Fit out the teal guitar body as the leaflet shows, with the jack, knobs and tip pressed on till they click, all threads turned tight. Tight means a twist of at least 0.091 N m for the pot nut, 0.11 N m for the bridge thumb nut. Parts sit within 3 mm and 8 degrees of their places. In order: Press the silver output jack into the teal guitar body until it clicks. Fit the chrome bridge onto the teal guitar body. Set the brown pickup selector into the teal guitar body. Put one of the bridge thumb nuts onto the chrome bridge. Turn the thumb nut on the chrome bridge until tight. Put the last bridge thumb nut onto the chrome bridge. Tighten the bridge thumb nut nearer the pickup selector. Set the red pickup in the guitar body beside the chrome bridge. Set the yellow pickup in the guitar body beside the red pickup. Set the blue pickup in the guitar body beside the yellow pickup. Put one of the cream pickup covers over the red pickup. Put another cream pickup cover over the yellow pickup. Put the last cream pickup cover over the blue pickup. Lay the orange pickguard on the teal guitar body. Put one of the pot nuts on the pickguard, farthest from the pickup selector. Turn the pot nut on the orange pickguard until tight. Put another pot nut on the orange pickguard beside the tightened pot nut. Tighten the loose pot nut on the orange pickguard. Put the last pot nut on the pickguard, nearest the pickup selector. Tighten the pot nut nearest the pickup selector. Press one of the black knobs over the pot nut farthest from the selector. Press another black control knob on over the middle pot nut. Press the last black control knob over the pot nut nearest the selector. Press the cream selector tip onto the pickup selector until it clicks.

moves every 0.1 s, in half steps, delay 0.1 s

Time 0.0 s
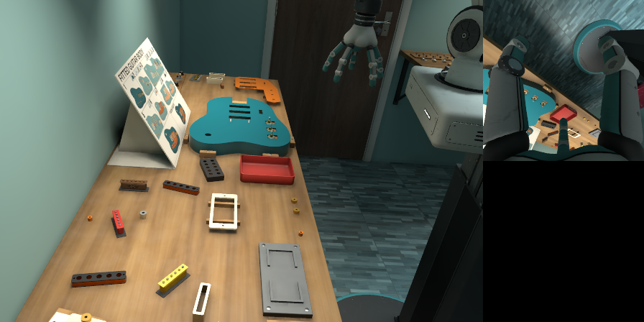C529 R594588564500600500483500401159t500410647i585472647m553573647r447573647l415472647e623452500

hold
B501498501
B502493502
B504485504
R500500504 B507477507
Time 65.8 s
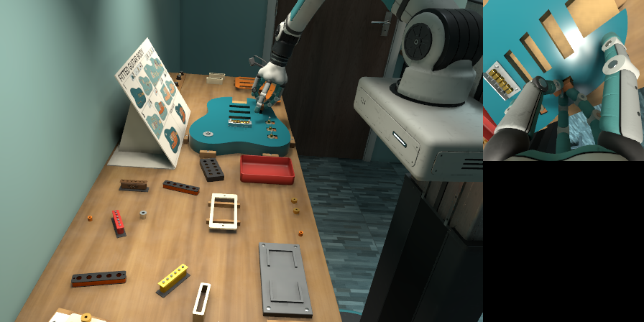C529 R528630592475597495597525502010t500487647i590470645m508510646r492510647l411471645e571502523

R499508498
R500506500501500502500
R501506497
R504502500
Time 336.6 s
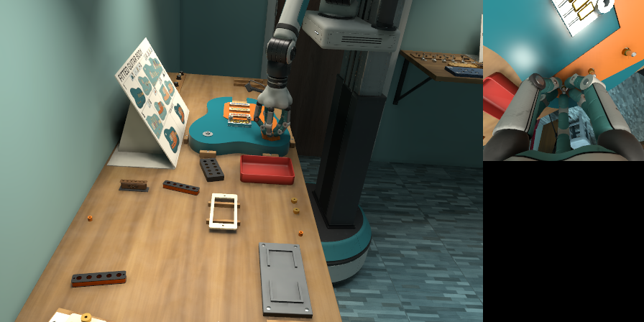C529 R533633542500600500599500513020t500482647i516495646m510514646r490514647l483494646e562491601

R501500502500394500500
R501500502498404501500
R502500504498442501500
R502498504500480500500
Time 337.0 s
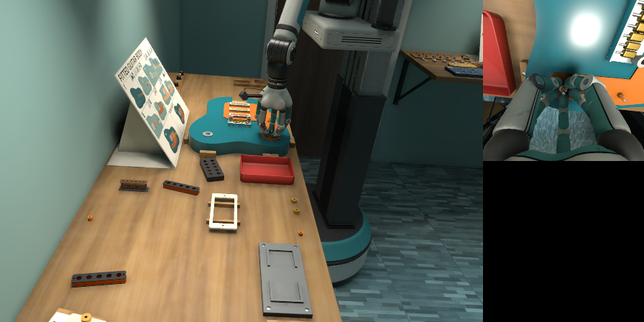C529 R533633542500600500566500575020t500482647i516495646m510514646r490514647l483494646e562492600

hold
R503498501500500500500
Rt500502500i498501500m499499500r501498500l501500500
Rt500505500i496502500m497496500r503496500l504501500
R501498502t500505500i495502500
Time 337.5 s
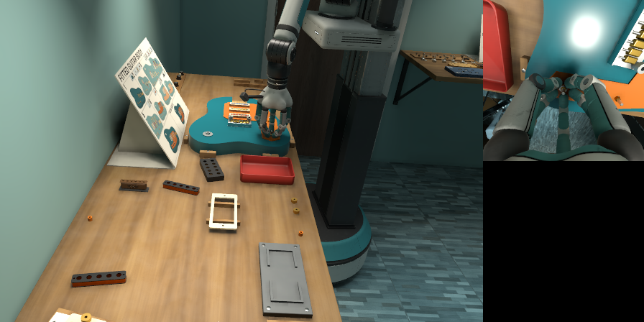C529 R533633542500600500564500577018t500483647i515495647m510514646r491513647l483494646e562492600

Rt500505500i495501500m497496500r503496500l504502500
Rt500505500i495501500m497496500r503496500l504502500
R501500502t500505500i495502500m497496500r500499500l504502500
R501502502500510500500t500501499i493502500m496495499r500500499l505501500
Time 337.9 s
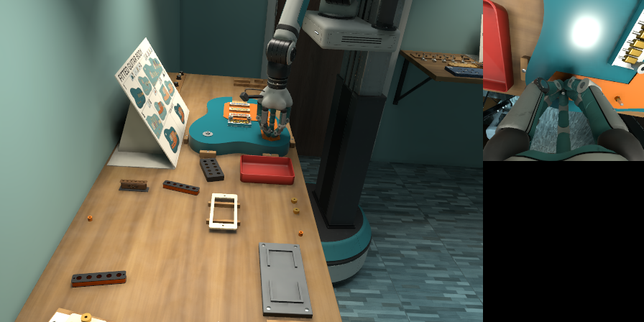C529 R533633542500600500564500577009t500488647i512496647m508510647r493510647l487496647e562492600

R502502504500548500500i495501501m498497500l506501500
R504504503500584500500t500502499i496501498m499497498r501498499l503500499
R504504503500602500500t500507498i493502495m496494496r504494497l506502496
R504504503500608500500t500509496i490504493m493492494r506491495l508503494
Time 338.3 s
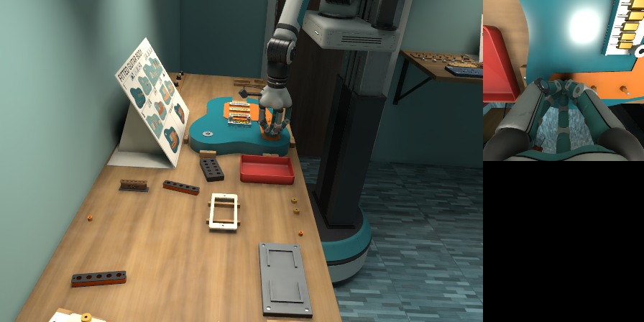C529 R533633542500600500585500553009t500488647i509497649m507509648r492511647l490496648e562491600

R504504503500608500500
R503504501498608501500t500508496i488504493m492492494r505492495l509501495
R501504502498608501500t500507496i488504493m493491494r506491494l510502494
R501504502498608501500t500509495i488506492m491491493r506490493l511502493
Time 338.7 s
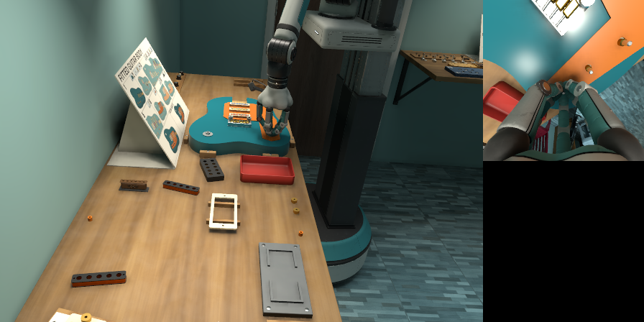C529 R533633542500600500598500479003t500492647i507497647m506506647r495509646l491498646e562491600

R501504502499608498500i487505492m490490492r506489493l512502493
R501504502499608498500i487505491
R501506502500608500500i486505491
R500506500498608501500i487507491
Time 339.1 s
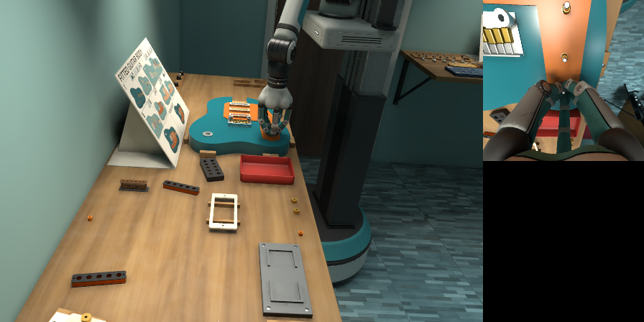C529 R533633542500600500554500416003t500492647i508496647m508506647r496509646l491500646e562491600

R501506502498608501500i486507491
R501506502500608500500l510500494
R501504502500608500500r502488494
R501504502500608500500m488493492r500487494
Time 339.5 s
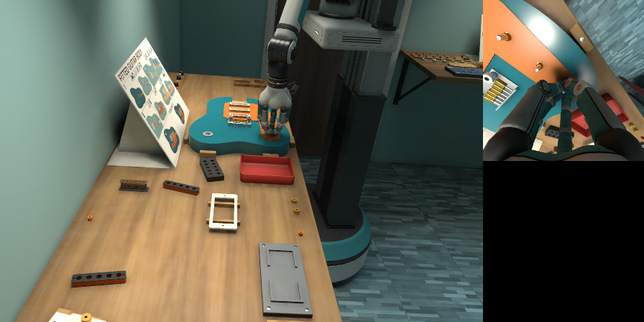C529 R533633542500600500470500404004t500491647i508494647m509504647r500510645l492501645e562491600

R501504502498608501500r500490495
R501506502498608501500l510498495
R499504503500608500500m491493493
R500504504500608500500m490492493l511496495
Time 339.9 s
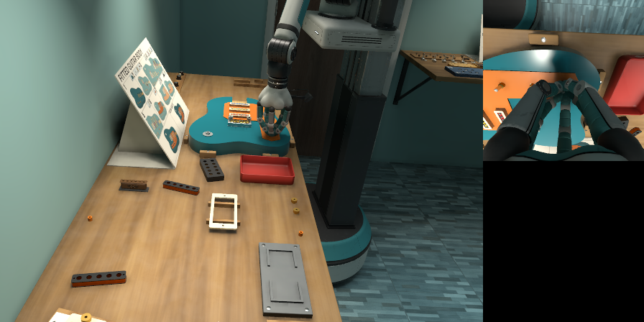C529 R533633542500600500417500445002t500491647i507495647m507504646r499508645l492503645e562491600

R500504504500608500500r502490494
R502504504500608500500
R501506502500608500500
R502504504500608500500
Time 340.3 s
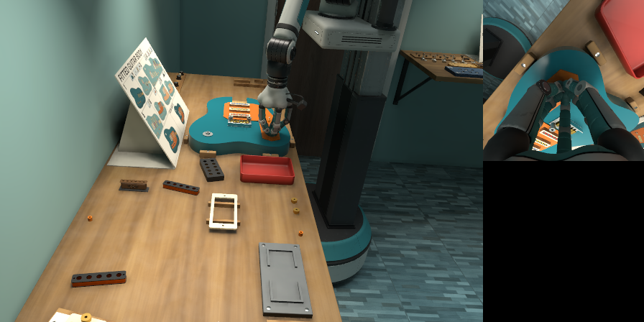C529 R533633542500600500402500519001t500491647i507495647m507504646r498508645l492503645e562491601

R502504504500608500500r502490495
R501504502500606500500
R503504501501606502500
R503504501501608502500
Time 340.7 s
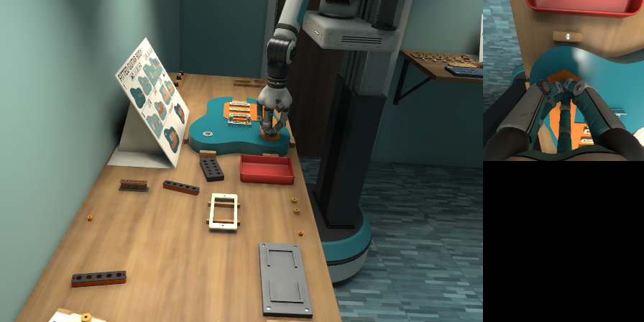C529 R533633542500600500452500588002t500490647i507495647m507505647r499508645l491503645e562491600

R501504502500608500500l511495494
R501504502500596500500
R501504502500556500500
R503504501500520500500l511494495
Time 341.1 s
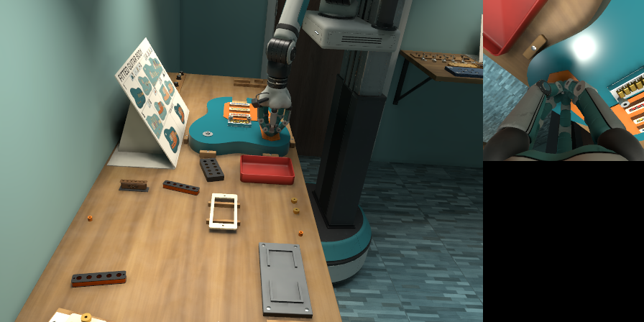C529 R533633542500600500520500598002t500491647i507496647m508504647r499509645l491503645e562491600

Rl511495495
hold
R500502500t500507497i491505495m492494495r502493497l507498497
R500498500t500502499i497501499m498498499r501498499l502500499
R501494502500488500500t500499500i500501500m500500499r500500499l499500500
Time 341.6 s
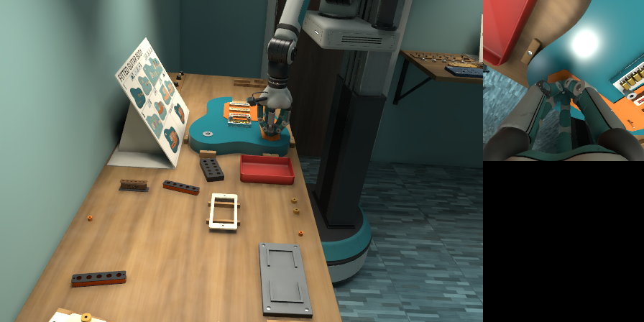C529 R533633542500600500523500597003t500491647i508495648m508505647r498509645l491502645e562491600

R501494502500448500500i500499500m501500500r500501500
R501496502498412501500t500499499i500500499m501500499r499500499l499499499
R501498502498396501500t500498499i502500498m500502499r498501500l498498500
R499498503500394500500t500495499i505500498m501505499r495504500l494495501
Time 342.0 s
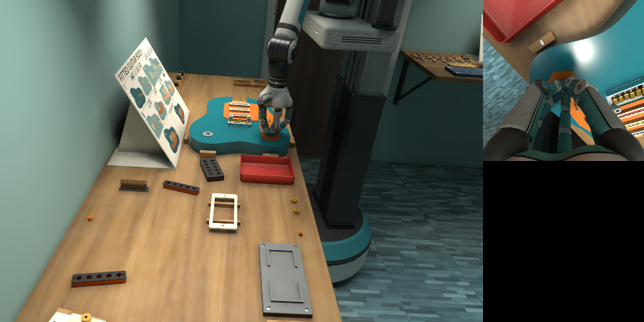C529 R533632542500600500480500598008t500488647i511494649m511507648r497511646l489502645e563491601

R499498503500394500500t500494499i506500498m501506499r494505500l492494501
R501498502500394500500t500496500i504500499m500505499r495503501l494495501
R504498503500394500500m500503500l498497501
R504498503500394500500i501501500r498500501
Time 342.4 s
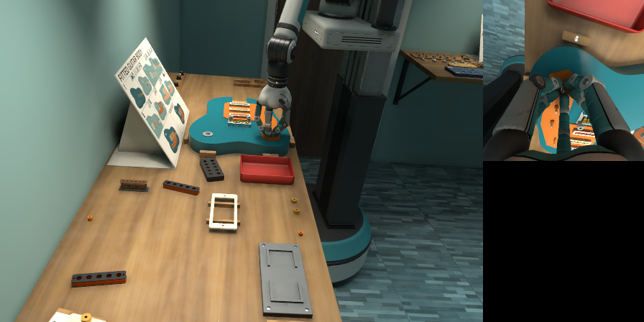C529 R533632542500600500416500555019t500483647i516494646m511513646r491515646l483496646e562491601

R501498502500394500500
R501498502500394500500
R501500502500394500500
R502500504501394502500m499501500
